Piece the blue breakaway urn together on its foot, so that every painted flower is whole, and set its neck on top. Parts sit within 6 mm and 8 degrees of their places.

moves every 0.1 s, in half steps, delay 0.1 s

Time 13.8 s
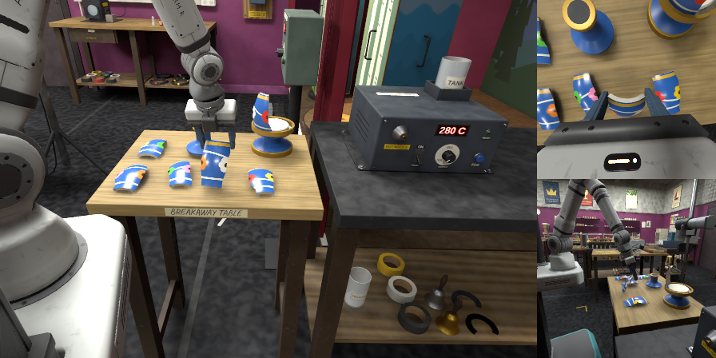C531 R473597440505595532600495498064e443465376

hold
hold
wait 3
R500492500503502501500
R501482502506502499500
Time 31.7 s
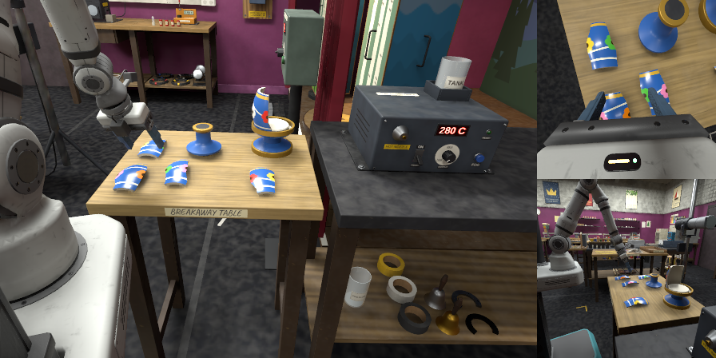C531 R422602443515591538599487494077e416465382

R466518481490470503500
R479510487492478502500
R491504496497488502500
hold
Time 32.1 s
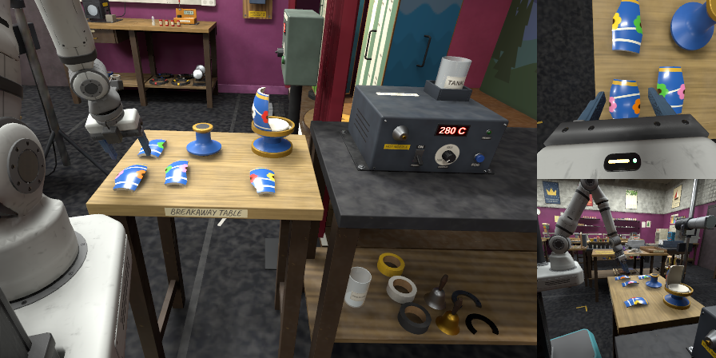C531 R417605440507593535599489512077e415466383

hold
hold
hold
R499508503
R498520508
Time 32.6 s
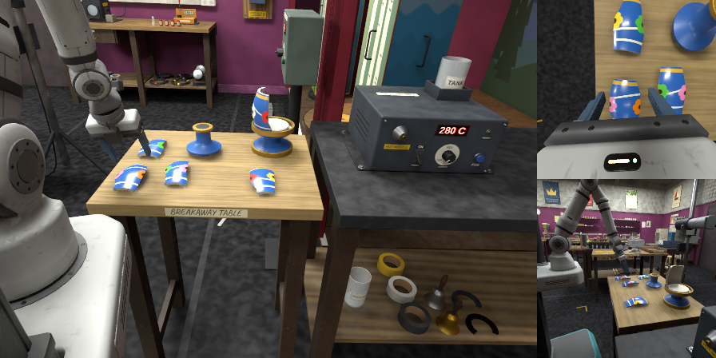C531 R417605440507593535599489512077e415466383

R496534514
R498542517502498499500
R498542513
R498534508
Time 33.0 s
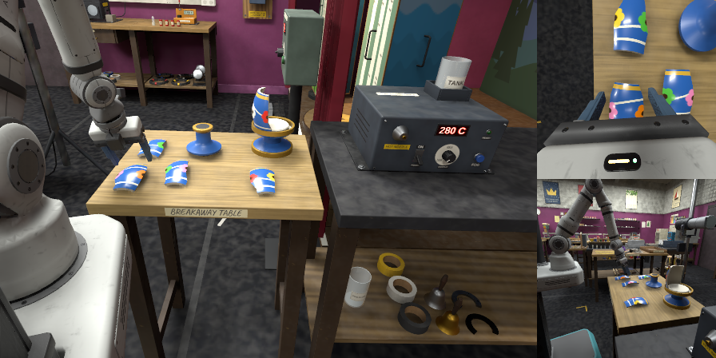C531 R416612443507593535599488512077e415470390

R499522505
R501512502
hold
hold
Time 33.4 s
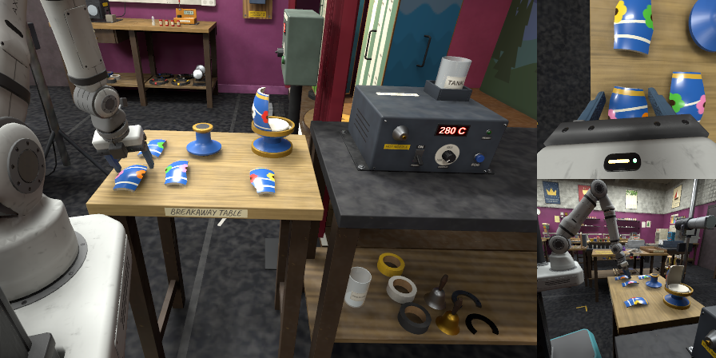C531 R416617444507593536599488512077e414474395

hold
R500500500500500500497
hold
R500500500500500500496
hold
R500500500500500500497
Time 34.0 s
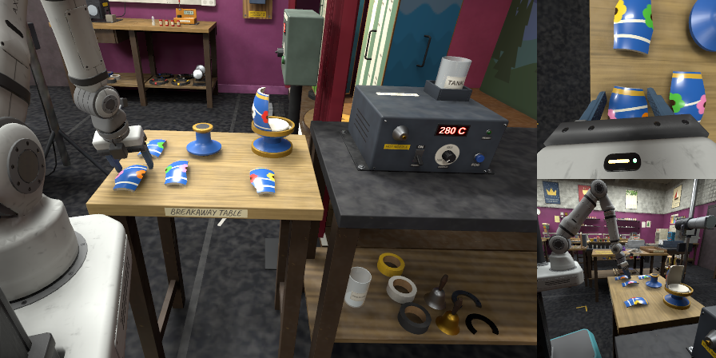C531 R416617444507593536599488512073e414474396

hold
R500500500500500500497
hold
R500500500500500500497
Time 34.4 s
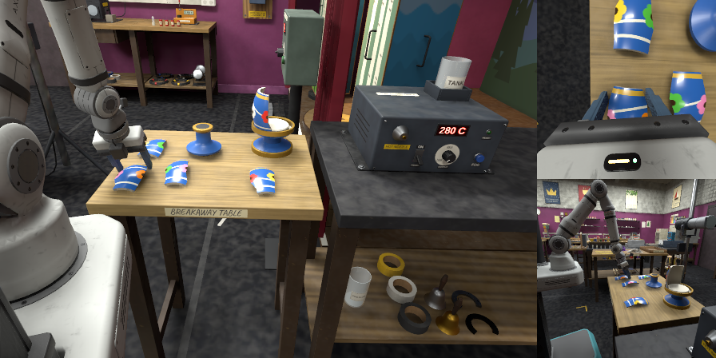C531 R416617444507593536599488512067e414474396

hold
hold
hold
R502490499499500498500
R502480499498502497500
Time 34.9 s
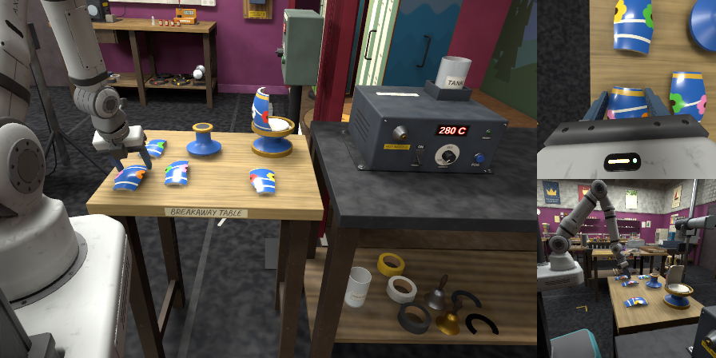C531 R416617444507593536599488512065e414474396

R501470497500506496500
R500468496500508496500
R501466495500508493500
R501466495498508492500
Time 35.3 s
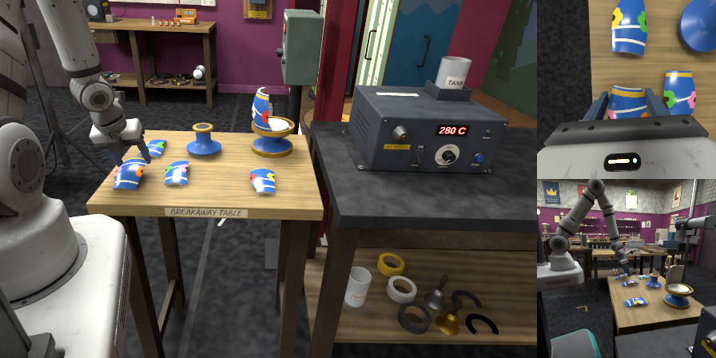C531 R416611444511593535599485508065e413469389

R500466493496510493500
R500468493494512494500
R501472490494512494500
R501476490491512496500
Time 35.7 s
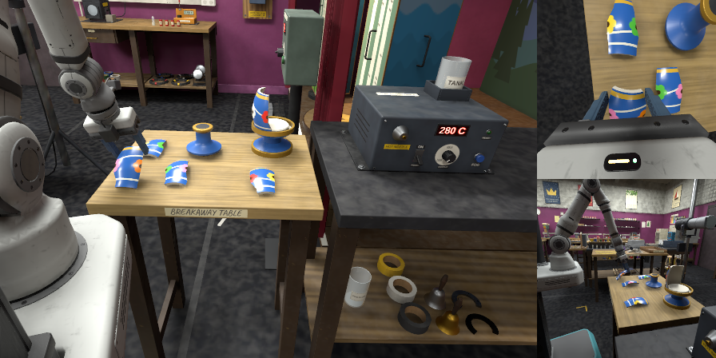C531 R417605443518593532598481503065e412467384

R501480490490512499500
R498482489489512502500
R498486489492510502500
R499490491494508501500
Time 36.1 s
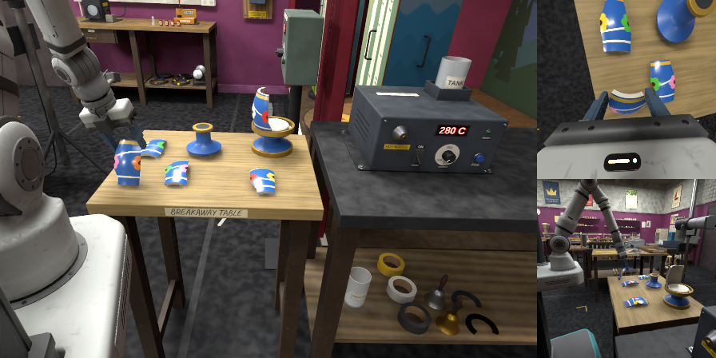C531 R417600441521594525598479495065e411465381

R501496495496504500500
hold
hold
R500500500500500500490
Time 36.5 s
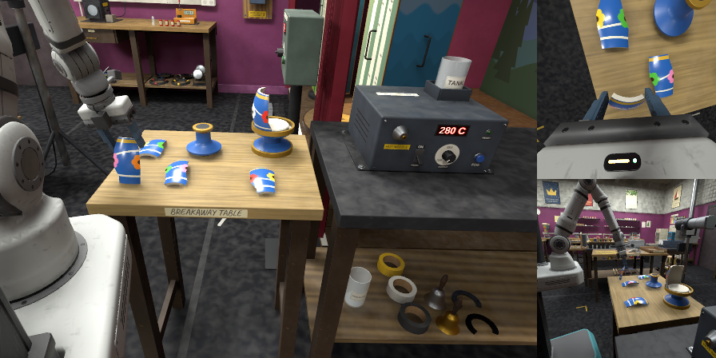C531 R417599440522595521598479493065e411464380

R500500500500500500490
R500500500500500500490
hold
hold
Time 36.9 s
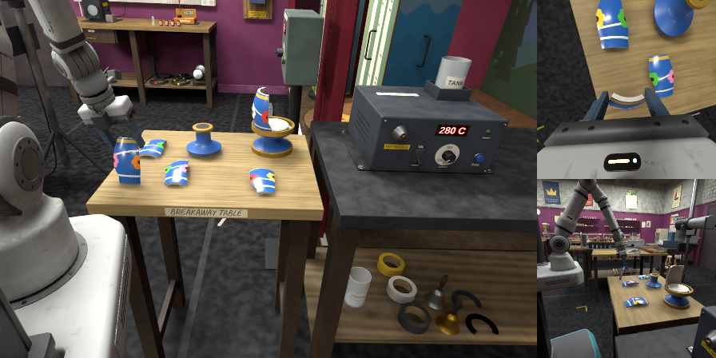C531 R417599440522595521598480493064e411464380

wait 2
R499490498
R501480497501500502500
R514464492
R530454485502500503500
R556448472
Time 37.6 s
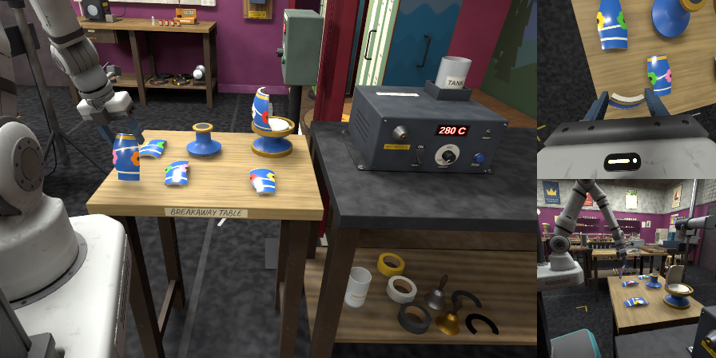C531 R418595439521595521598480493064e413462376

R578448459501504502500
R595450452503506501500
R606452452503506501500
R613452460505504501500
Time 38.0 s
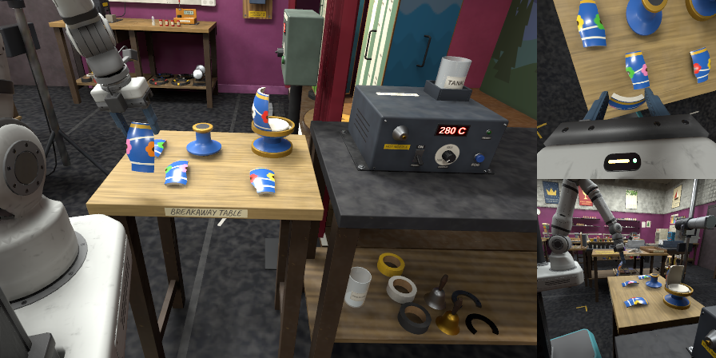C531 R432585431519595523598483490064e419456361

R617452467507504500500
R619458474510504497500
R623464484510502497500
R625476496507500496500
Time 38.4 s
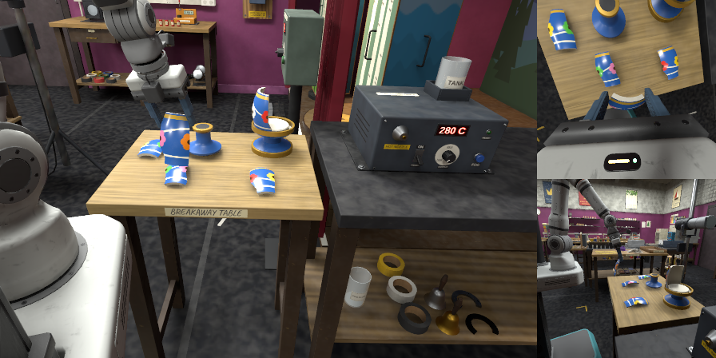C531 R456575424519594527598484487064e423454347

R630488508507496496500
R628496521505490497500
R627498530504486495500
R621500545505480497500
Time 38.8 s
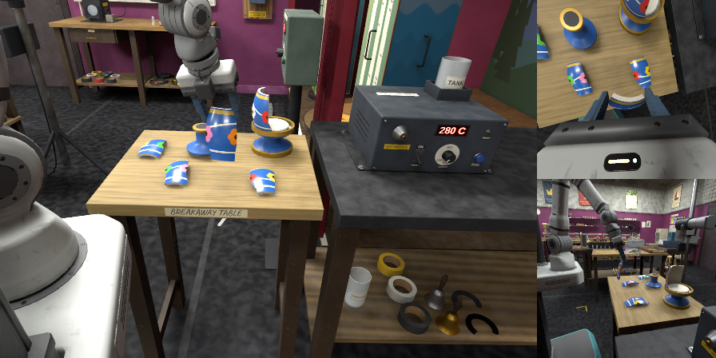C531 R485572426519592533598483490064e434456354

R613500559506472499500
R603500574507464500500
R592500586507458500500
R578500594511452503500
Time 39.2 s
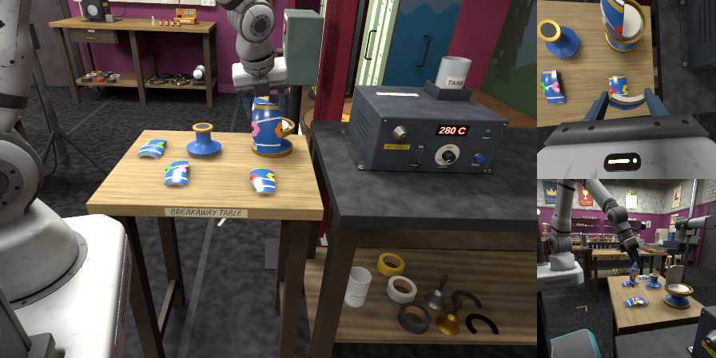C531 R505572437513591539598483507064e447461363

R565500599513446506500
R553498594514442508500
R541498587514438508500
R529500578515436510500
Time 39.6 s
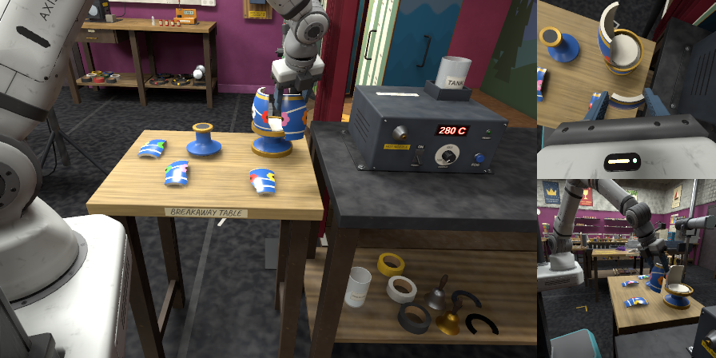C531 R520572457492588547590485542064e465474376

R521502571513436511500
R509502564513438511500
R499502558511442510500
R491502552509448508500
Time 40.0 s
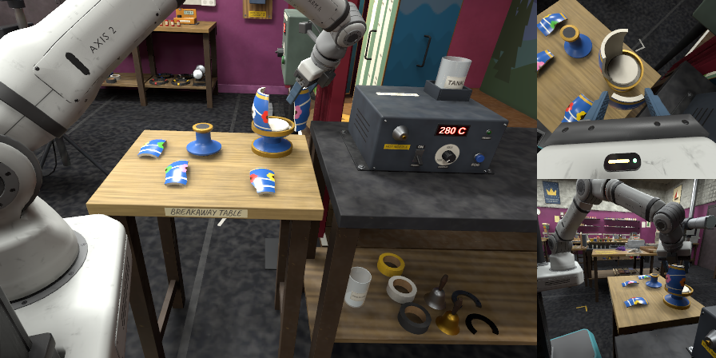C531 R525572472464582544563486577064e480495388

R487504545508454507500
R488502530506466503500
R491502517504476502500
R495498507
